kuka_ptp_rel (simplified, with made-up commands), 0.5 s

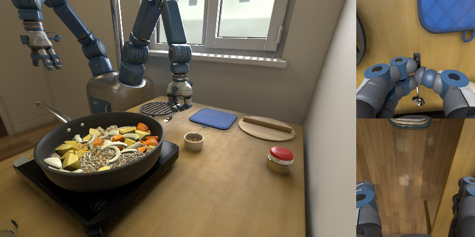R joints -27 39 14 85 -25 72 -40, 441 75 245, 0 0 -100, 0 100 0, 115, tips 0 -72 116, 15 70 117, -15 70 117. L joints 66 12 -1 117 -13 31 -149, 179 551 74, 2 3 -100, 3 100 3, 0, tips 0 10 108, 15 -8 111, -15 -8 111. Torso joints 91. Camera 794 919 353, -78 -47 -42, -53 85 2

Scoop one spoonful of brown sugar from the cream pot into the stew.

L: PTP_REL {A1 -10.92, A2 3.45, A3 -1.95, A4 -16.89, A5 -18.18, A6 24.50, A7 10.61}
L: SET_middle({middle_x 0.0, middle_y 1.0, middle_z -0.1})
